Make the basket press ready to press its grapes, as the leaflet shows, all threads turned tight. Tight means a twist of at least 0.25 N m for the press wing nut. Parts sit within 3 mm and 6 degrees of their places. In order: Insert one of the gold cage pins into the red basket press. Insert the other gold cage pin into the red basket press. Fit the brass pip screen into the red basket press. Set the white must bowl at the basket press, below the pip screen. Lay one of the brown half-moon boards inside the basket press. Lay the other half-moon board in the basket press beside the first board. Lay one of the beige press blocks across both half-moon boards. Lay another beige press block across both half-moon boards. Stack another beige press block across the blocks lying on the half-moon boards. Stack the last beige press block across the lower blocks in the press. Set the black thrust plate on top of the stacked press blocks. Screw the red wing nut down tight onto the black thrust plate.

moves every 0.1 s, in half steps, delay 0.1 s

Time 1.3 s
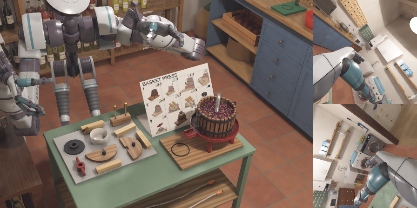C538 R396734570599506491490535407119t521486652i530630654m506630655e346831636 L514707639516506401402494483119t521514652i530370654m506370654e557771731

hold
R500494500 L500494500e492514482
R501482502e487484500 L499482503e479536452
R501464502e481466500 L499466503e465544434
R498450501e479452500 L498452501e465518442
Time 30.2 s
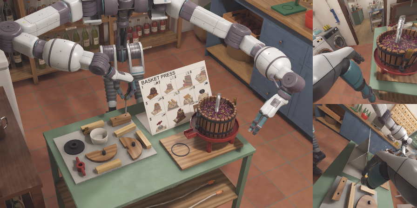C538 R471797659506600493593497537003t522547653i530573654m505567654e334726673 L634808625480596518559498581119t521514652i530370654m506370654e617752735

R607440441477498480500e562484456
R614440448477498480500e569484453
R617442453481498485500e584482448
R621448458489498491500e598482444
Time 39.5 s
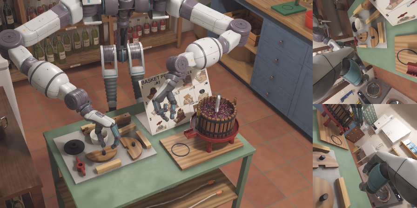C538 R452814586514590459590471468037t522529653i530587655m506587654e330740678 L519792612525552418591458501000t522453651i525432653m508446590e614742726

R389468426510552497500 L385538528503548501500
R396458423510548497500e485492513 L385542528506544505500e464502451
R398452423508544498500e490484507 L385542528509540508500i500499500
R403444424503534497500e492478502 L384542526513534508500
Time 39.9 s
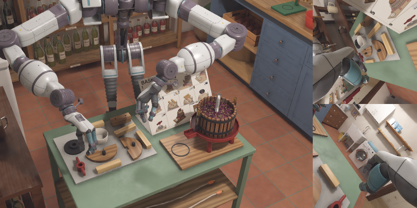C538 R429808571504592462572471437037t522529653i530587655m506587654e325743684 L494800618498552415586458471004t521459653i524425655m508445593e608744718

R403438424499524498500 L384542526518532509500
R411440429497514499500 L385544528522530510500
R423442436 L386542529526526509500
R450468453 L384542532531522507500
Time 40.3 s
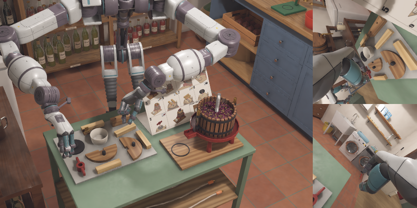C538 R410797557499593462559470425037t522529653i530587655m506587654e323738685 L470809624476560424579467449004t521460653i524424655m508445593e597747706

R475500474 L384542536537520505500e410538440
R494522494 L384540538543518503500e401536439
L384534538546516500500e391532440
L389532541549512495500e383530442
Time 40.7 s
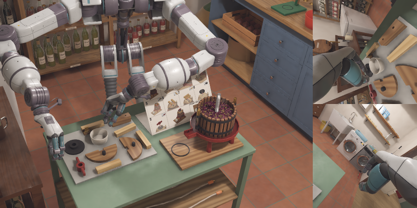C538 R403795550499593462559470425037t522529653i530587655m506587654e324737684 L446818631464575445572485432004t521460653i524424655m508445593e579755694

R500498500 L395522539547510490500e381520447
L411518536544506486500e387512454
L424512532541504485500e396504461
R500500500 L450516522530500489500
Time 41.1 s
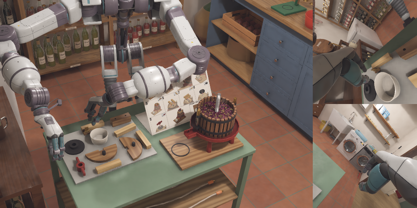C538 R403795550499593462559470425037t522529653i530587655m506587654e324737684 L425824641466591475566504425004t521460653i524424655m508445593e556759683

L476526510515500493500
L497536503
L502528499
L502516499
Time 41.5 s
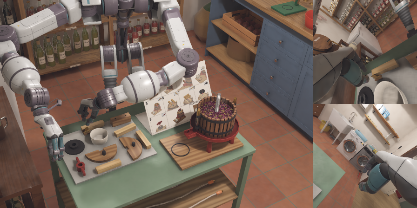C538 R403795550499593462559470425037t522529653i530587655m506587654e324737684 L419829644471595488566511426004t521460653i524424655m508445593e545762680

hold
hold
hold
hold
